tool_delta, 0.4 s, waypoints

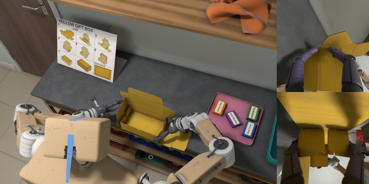R -47 1365 681, -71 66 23, -33 -3 -95, 121, tips 0 -66 148, 0 71 145. L -241 1298 805, 85 23 48, 34 -93 -16, 29, tips 0 23 146, 0 -22 147. Base. Camera 1397, -9 83 56, 99 11 0

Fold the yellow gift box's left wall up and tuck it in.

R496499505498502498485t500518504i500466506 L499498493501502499501t500500500i500500500 B500500500
